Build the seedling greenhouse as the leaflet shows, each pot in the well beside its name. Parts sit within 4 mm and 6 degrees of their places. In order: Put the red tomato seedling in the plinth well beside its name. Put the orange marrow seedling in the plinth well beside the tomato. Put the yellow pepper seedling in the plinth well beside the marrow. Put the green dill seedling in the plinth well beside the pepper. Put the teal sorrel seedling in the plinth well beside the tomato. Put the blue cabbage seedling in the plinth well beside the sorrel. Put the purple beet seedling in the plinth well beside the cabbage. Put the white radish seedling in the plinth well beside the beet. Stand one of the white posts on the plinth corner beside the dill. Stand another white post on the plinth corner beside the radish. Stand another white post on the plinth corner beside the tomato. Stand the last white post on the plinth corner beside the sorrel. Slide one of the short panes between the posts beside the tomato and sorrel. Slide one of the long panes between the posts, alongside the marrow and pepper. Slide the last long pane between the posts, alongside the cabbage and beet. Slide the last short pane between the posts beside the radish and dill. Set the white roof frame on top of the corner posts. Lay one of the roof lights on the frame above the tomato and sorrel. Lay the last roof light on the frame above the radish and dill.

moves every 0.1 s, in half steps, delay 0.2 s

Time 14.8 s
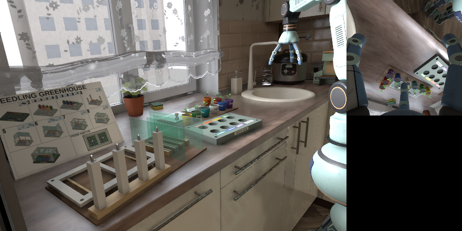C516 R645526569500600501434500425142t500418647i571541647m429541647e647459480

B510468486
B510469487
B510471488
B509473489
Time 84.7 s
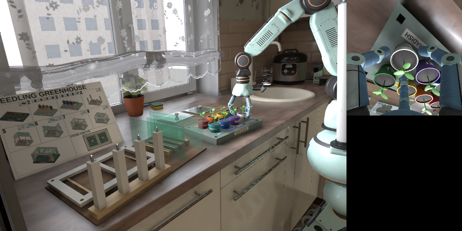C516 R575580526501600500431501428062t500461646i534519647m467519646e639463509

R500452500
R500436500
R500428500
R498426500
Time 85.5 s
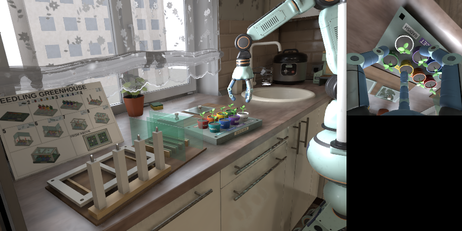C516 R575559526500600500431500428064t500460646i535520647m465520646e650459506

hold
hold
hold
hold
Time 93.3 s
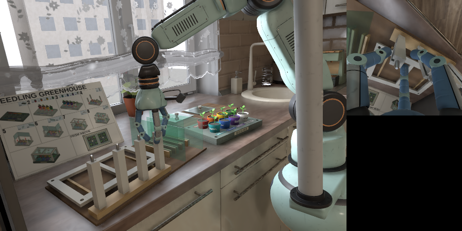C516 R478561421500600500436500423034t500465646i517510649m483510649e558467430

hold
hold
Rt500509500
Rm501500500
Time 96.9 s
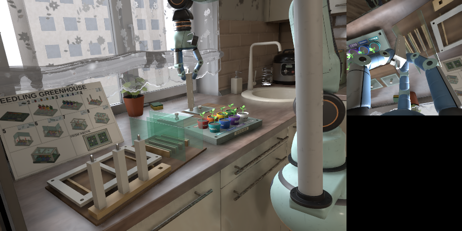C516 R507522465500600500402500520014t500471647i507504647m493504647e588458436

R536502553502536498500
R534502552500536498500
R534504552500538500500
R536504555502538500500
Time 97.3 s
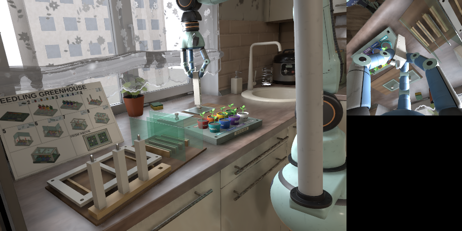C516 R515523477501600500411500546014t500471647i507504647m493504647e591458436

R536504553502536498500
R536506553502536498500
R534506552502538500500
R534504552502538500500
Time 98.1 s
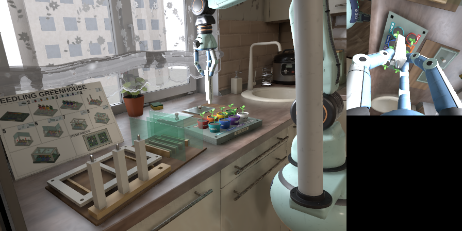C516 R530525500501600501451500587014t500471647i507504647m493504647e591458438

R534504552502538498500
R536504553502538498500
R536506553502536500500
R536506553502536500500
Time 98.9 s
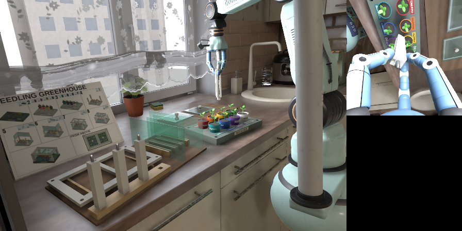C516 R546527523500600501505499600014t500471647i507504647m493504647e588460447

R536506553500538500500
R536504553500538500500
R534506554502536500500
R534506552502536498500
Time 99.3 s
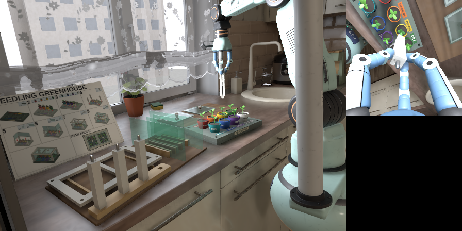C516 R553528535501600500533499594014t500471647i507504647m493504647e587462454

R536506553502538498500
R536512553502538500500
R534534550502536500500
R532560548502534500500
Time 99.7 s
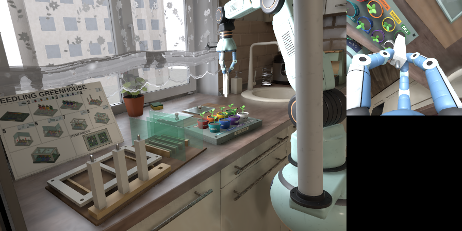C516 R561529547501600501558498581014t500471647i507504647m493504647e587465463

R529582544502530500500
R524590535502524500500
R516580520500516498500
R505558507
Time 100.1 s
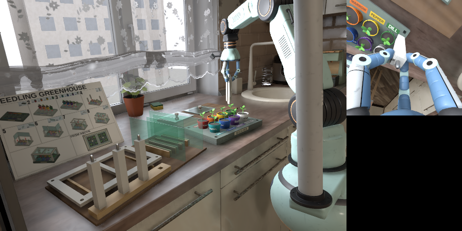C516 R567544557501600501576499565014t500471647i507504647m493504647e587470472

R500530500502500500500
hold
R500500498
hold
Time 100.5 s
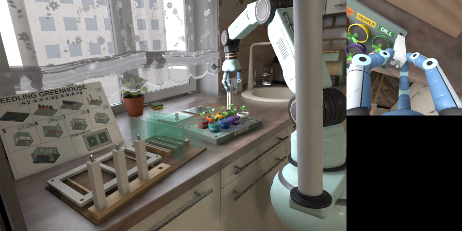C516 R569554559501600501579498561014t500471647i507504647m493504647e587472476

hold
R496500503502500502500
R495502505
R498502504
R498502502
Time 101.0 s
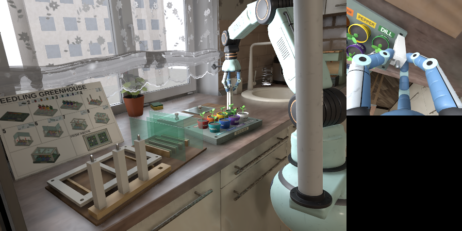C516 R568554559501600502579498561014t500471647i507504647m493504647e587472476

hold
hold
hold
R500506500
R502510500
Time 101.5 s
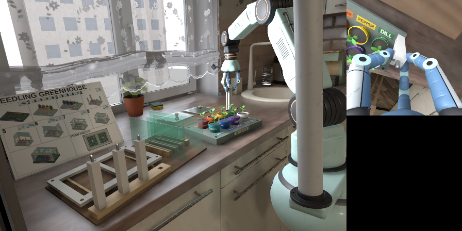C516 R568555559500600502579498561014t500471647i507504647m493504647e587472476

R502512500
R500510498
hold
R500500500
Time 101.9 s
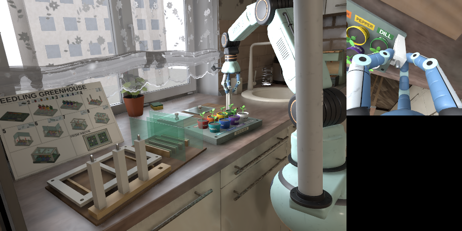C516 R568557559500600502579498561014t500471647i507504647m493504647e587473477

hold
hold
R500506500
R500512500
R500512500
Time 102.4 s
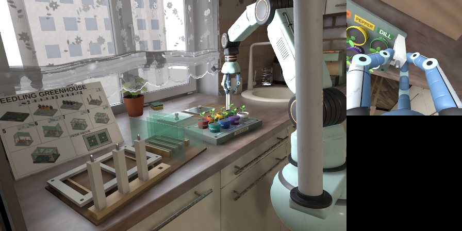C516 R568557559500600502579498561014t500471647i507504647m493504647e587473477

R500510500
R500506500
hold
R500502500t500504499i500500499m500500499
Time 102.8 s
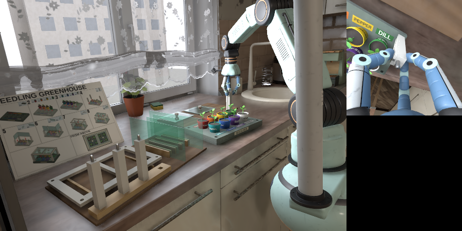C516 R568560559500600502579498561014t500471647i507504647m493504647e586473477

Rt500506499i499500498
Rt500505500i499500499
Rt500502500i500499500
R500500500t500498499i501498500m500498500
R500484500t500496499i503499500m497500500
R500464502t500495499i505501500m495501500
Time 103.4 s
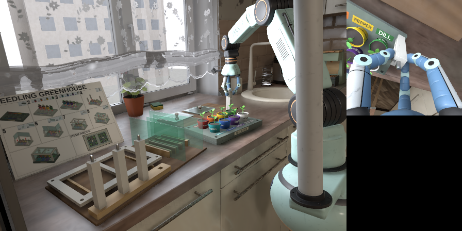C516 R568560559500600502579498561016t500471648i508506647m492506647e586473477

R500450500t500484499i525513499m476513499
R497450494500498500500t500487500i522513500m479512500
R479450471500490500500t500494500i516510500
R458450445500480500500t500504500i506504500
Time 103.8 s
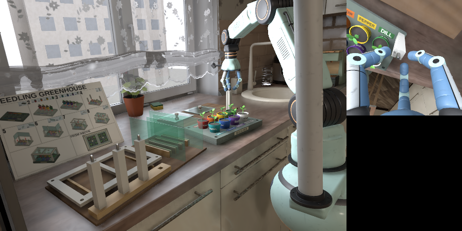C516 R568552559500600503579498561042t500459647i520511647m480511647e587472476

R445462423498474500500t500509500
R440478414498470500500
R440492414498470500500
R440498414498470500500
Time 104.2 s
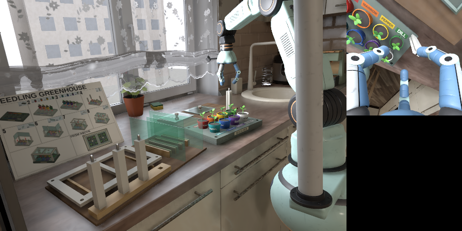C516 R559543546500600502568498573056t500462647i531518647m470518647e586467466

R440502412498470500500
R438502412498470500500
R438502414498470500500
R438502412498468500500
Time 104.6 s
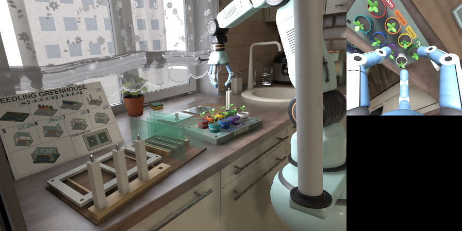C516 R546542527501600503550497587055t500465647i531518647m469518647e586462453

R438502412498468502500
R438502412498468502500
R436502410498468500500
R436504410498470500500
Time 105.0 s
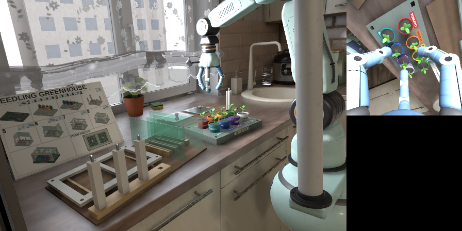C516 R532543508500600502528498596055t500465647i531518647m469518647e587459444

R436502412498470502500
R438502412496470502500
R438504412496468500500
R436504412498468500500
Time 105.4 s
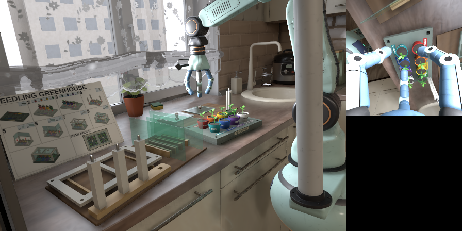C516 R519543488500600502505498600055t500465647i531518647m469518647e588459440

R438504414498470502500
R438502412498470502500
R438502412498470500500
R436504412498470500500
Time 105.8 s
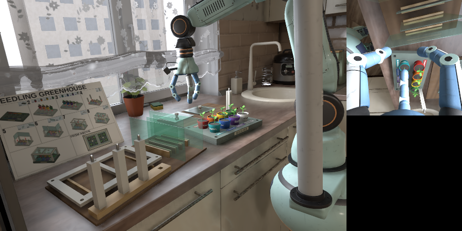C516 R506544469500600502481498598055t500465647i531518647m469518647e584459438

R434504410498468502500
R436504412498468502500
R438504412498470502500
R438504412496470500500
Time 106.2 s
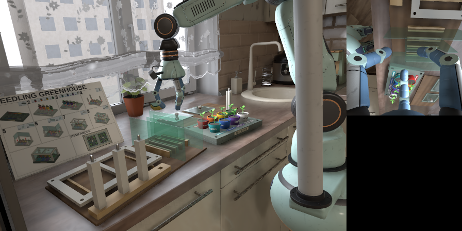C516 R492544449500600502459498591055t500465647i531518647m469518647e576461437

R436504412496470500500
R436506412498468502500
R438510412500468502500
R442516416498470502500
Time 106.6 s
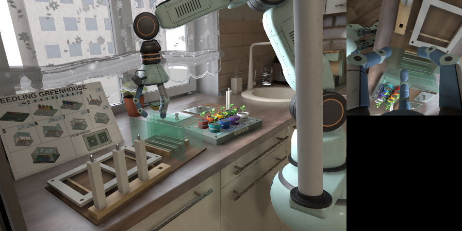C516 R479545430501600501439500579055t500465647i531518647m469518647e564465433

R452518432498476502500
R464516449498482502500
R481508472
hold
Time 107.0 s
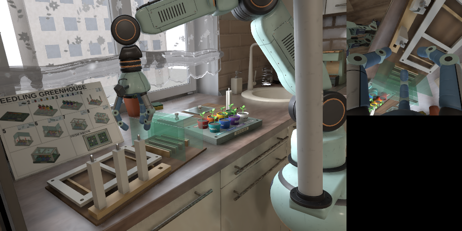C516 R467548413500600501424500565055t500465647i531518647m469518647e552471427

R500500500500500500500
hold
hold
R500518502
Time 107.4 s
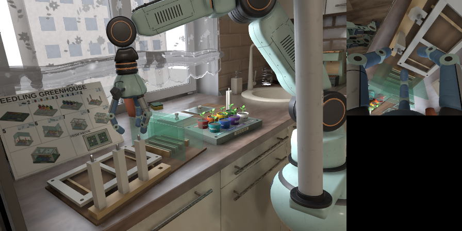C516 R466549411500600500422500563055t500465647i531518647m469518647e550473425

R502534502
R502542502
R502540500
R500536500
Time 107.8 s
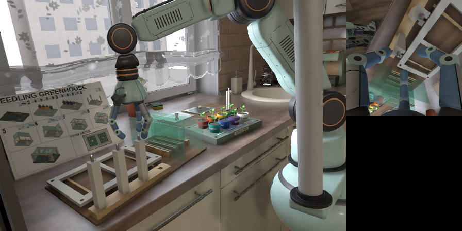C516 R466554411500600500423500563055t500465647i531518647m469518647e549473425

R500528500
R500516500
hold
hold
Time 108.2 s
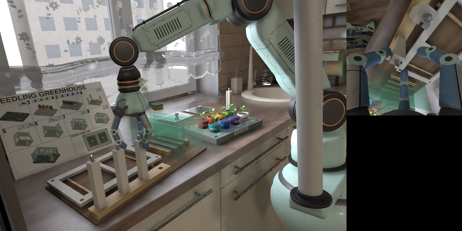C516 R466561411500600500423500563055t500465647i531518647m469518647e548474425

Ri491495500m509495500
Ri492496502m508496502
Ri492496502m508496502
Ri492495502m508495502
Ri492495501m509495501
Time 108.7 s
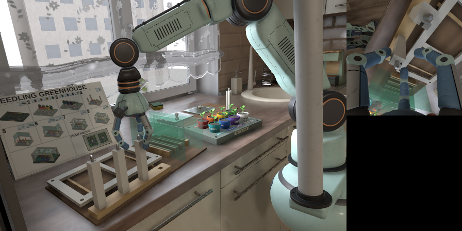C516 R466561411500600500423500563046t500465647i524514648m476514648e548474425

Ri490494499m510494499
Ri488493497m512493497
hold
hold
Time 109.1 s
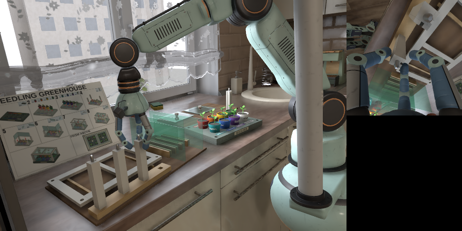C516 R466561411500600500423500563030t500465647i515509649m485509649e548474425

hold
hold
Rt500509500
hold
hold
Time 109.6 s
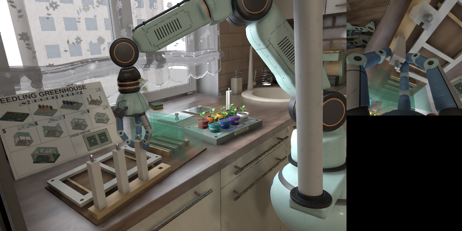C516 R466561411500600500423500563019t500465647i508505647m492505647e548474425

Rt500508499i499498499m501498499
Rt500510498i498497499m502497499
Rt500512497i497495499m502495499
Rt500513496i497493499m502493498
Rt500513495i496491498m503491497
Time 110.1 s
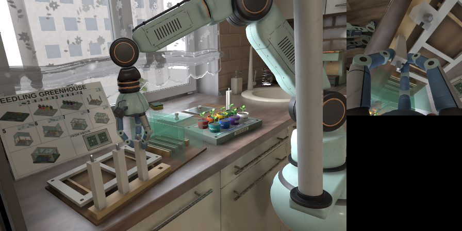C516 R466561411500600500423500563016t500472647i508506647m493506647e548474425

Rt500513494i496489496m503489496
hold
hold
hold
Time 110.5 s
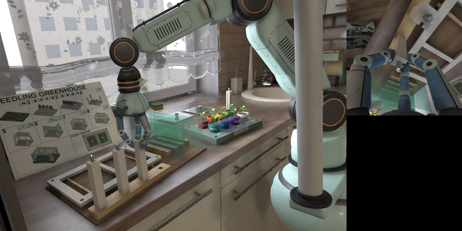C516 R466561411500600500422500563014t500472647i507505648m492505648e548474425

R500486500
R502468500
R505454505
R513444512500498500500
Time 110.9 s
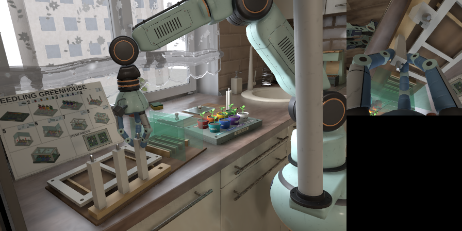C516 R466559411500600500423500563014t500472647i507505648m492505647e548474425

R531434528500490500500
R549428544500484500500
R558426553500482500500
R562428556500480500500
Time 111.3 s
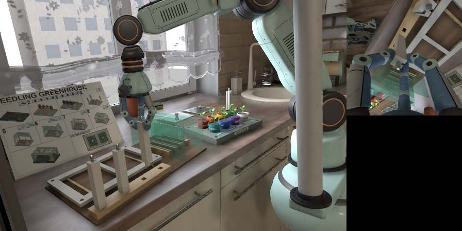C516 R471546415500600500419500559014t500472647i507505648m492505647e554470427

R564432556500480498500
R566438558500480498500
R569446563500478498500
R573454567500478498500
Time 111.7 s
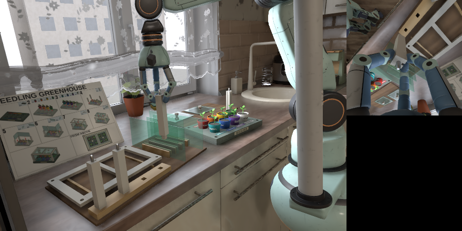C516 R485531428499600500412499547014t500472647i507505648m492505647e569463432

R575468567500476498500
R578482570502474500500
R582492572502474500500
R580498572500476498500
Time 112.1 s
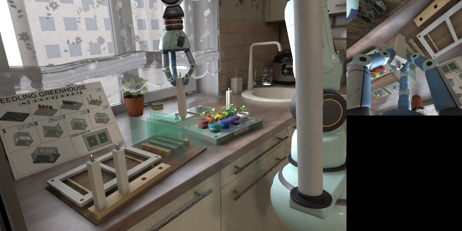C516 R501522442499600499405499530014t500472647i507505648m492505647e585458434

R582502574500476498500
R580506574502474498500
R580510572502474498500
R582516574502474498500
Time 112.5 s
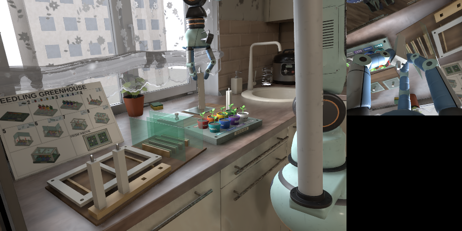C516 R518522458498600499401498512014t500472647i507505648m492505647e600457432

R580522572502476500500
R580526572502476500500
R580526572502476498500
R578526572502476498500
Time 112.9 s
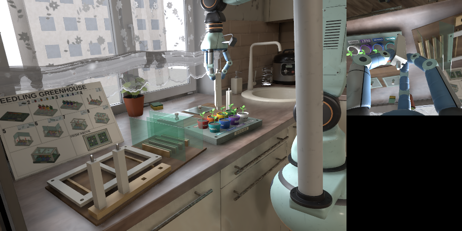C516 R535526473498600499400498493014t500472647i507505648m492505647e607457426

R580528572502476498500
R580530572502476498500
R580530570502474498500
R580528572502474498500
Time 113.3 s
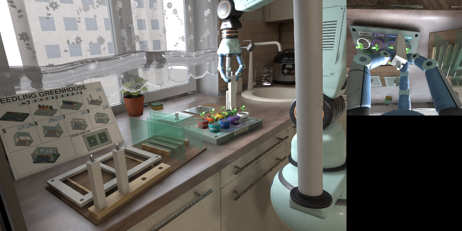C516 R552532489498600499403497475014t500472647i507505648m492505647e606457421

R580528572502476498500
R578530572502476498500
R580532572502476498500
R580536572502476498500
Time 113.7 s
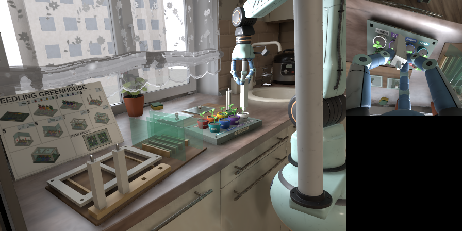C516 R569538504497600499410497457014t500472647i507505648m492505647e600457424

R576542568502476498500
R567546560502480498500
R544552539502488498500
R516552514
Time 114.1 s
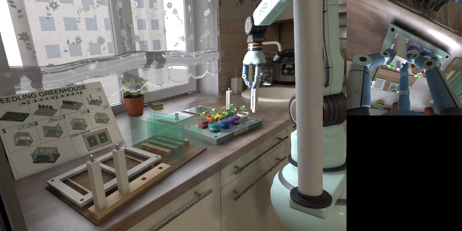C516 R585546518498600499419497442014t500472647i507505648m492505647e596457436

R502534502502498498500
hold
R500500500500500500500
hold
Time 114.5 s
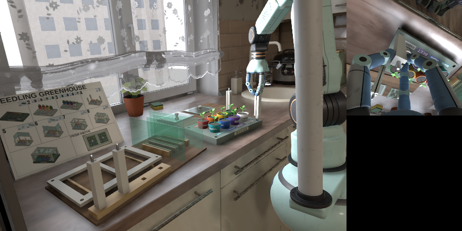C516 R589554522498600500421498438014t500472647i507505648m492505647e595458443

hold
R500508500
R500514500
R500516500
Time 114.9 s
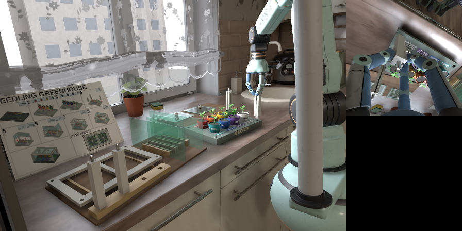C516 R589554522498600499421498438014t500472647i507505648m492505647e595458443

R500514502
hold
hold
hold
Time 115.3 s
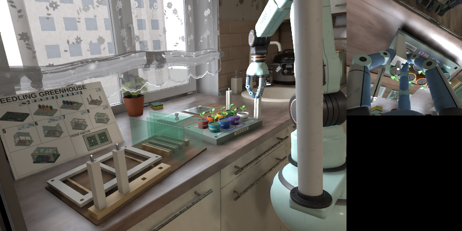C516 R589558522498600499421498438014t500472647i507505648m492505647e595459444

R502506500500498500500
R502512500
R502514500500498502500
R500512502500496502500
hold
